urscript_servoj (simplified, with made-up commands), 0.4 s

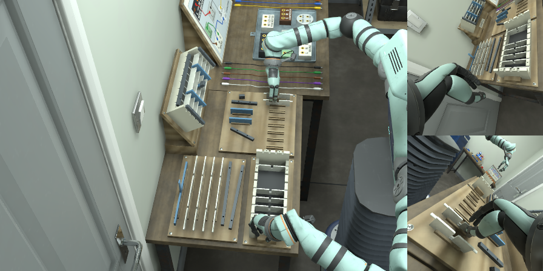R joints 46 77 -43 84 157 -84 -64, 481 -331 41, 0 20 -98, 0 98 20, 11, tips 13 28 105, 17 52 105, 3 51 106. L joints 29 92 -5 111 123 -74 10, 478 346 189, 0 0 -100, -77 64 0, 18, tips 13 -24 105, 18 -54 105, 4 -55 105. Torso joints 184. Base. Camera 462 1104 1523, 13 -63 -76, -99 -14 -6
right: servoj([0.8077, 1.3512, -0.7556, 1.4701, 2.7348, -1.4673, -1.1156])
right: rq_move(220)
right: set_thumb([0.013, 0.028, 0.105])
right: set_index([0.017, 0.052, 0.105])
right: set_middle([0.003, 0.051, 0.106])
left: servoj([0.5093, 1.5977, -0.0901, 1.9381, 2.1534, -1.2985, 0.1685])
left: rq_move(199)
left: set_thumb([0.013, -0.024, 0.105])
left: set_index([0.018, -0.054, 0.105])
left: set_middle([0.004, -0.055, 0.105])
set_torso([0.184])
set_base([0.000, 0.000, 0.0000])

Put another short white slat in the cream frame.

right: servoj([0.7954, 1.3317, -0.7567, 1.4542, 2.7204, -1.4601, -1.1342])
right: rq_move(255)
right: set_thumb([0.013, 0.036, 0.105])
right: set_index([0.017, 0.043, 0.105])
right: set_middle([0.003, 0.042, 0.106])
left: rq_move(198)
left: set_index([0.018, -0.055, 0.106])
left: set_middle([0.004, -0.055, 0.106])
set_base([0.000, 0.000, 0.0002])
